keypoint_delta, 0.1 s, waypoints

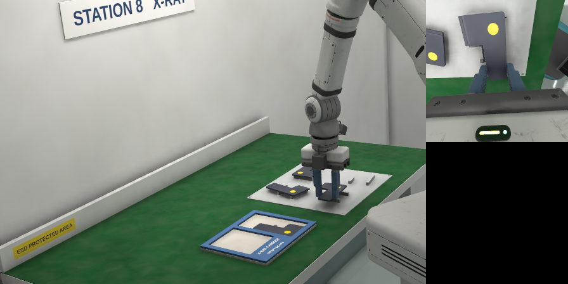R 226 642 1588, 0 100 0, 84 0 -55, 34. Base. Camera 679, -3 29 96, 100 10 0

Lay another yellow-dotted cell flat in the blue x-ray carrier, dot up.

R448485456497501475502500519 B500500500
